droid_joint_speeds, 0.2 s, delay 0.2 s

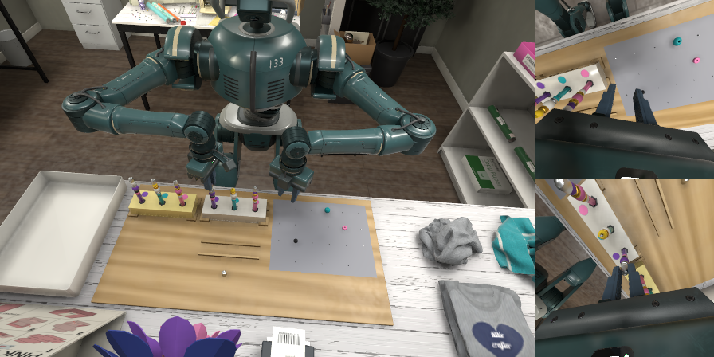R joints 88 37 -86 121 -90 93 13, 359 -103 967, 0 0 -100, 95 -32 0, 13. L joints 85 41 -88 122 -94 91 -126, 361 121 942, 0 -1 -100, 47 88 -1, 32. Torso joints 391. Base. Camera 886 74 1647, -64 -2 -77, -6 100 3

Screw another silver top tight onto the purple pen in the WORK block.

[0.12, 0.00, -0.09, 0.00, 0.08, -0.07, 2.24, 0.93, 0.02, 0.00, 0.02, 0.00, 0.03, 0.02, 0.00, 0.71, -0.012, 0.000, 0.000, 0.00]
